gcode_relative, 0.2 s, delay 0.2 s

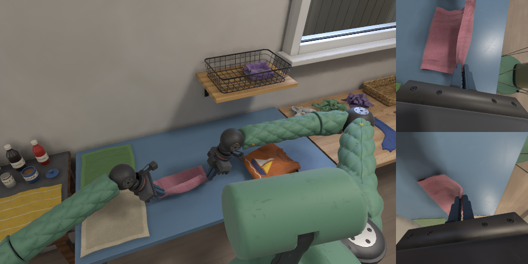R 573 -96 880, 11 37 -92, -99 3 -10, 6. L 576 114 878, 8 -59 -80, -99 1 -11, 4. Base. Camera -73 221 1714, 71 -29 -64, -39 -92 -1

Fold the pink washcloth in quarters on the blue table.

T1 G91 G1 X-2.1 Y0.3 Z1.6 A0.0 B0.0 C0.0 S7.4
T2 G91 G1 X-2.1 Y-0.5 Z1.4 A0.0 B0.0 C0.0 S0.0
